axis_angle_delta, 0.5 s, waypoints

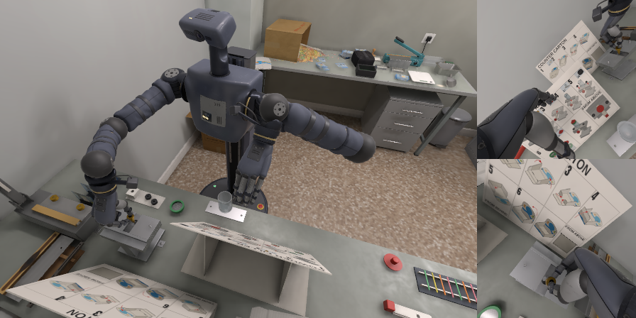R 605 -24 171, -36 -5 -93, 92 17 -36, 3, tips 16 33 124, 16 56 125, 7 45 62, -10 43 56, -22 42 51. L 400 300 315, 0 0 -100, -100 0 0, 96, tips 15 12 123, 21 -106 124, 4 -106 125, -13 -107 122, -28 -104 102. Base. Camera 752 461 811, -62 -33 -72, -48 88 0

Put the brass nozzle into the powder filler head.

right position: 0.0 -0.1 -2.2; rotation: 0.07 1.00 -0.04 0.5; gripper: 0.0; thumb: 0.2 1.3 -0.4; index: 0.2 -1.1 -0.4; middle: 0.0 0.0 0.0; ring: 0.0 0.0 0.0; little: 0.0 0.0 0.0
left position: 0.0 0.0 0.0
base: 0.0 0.0 0.0
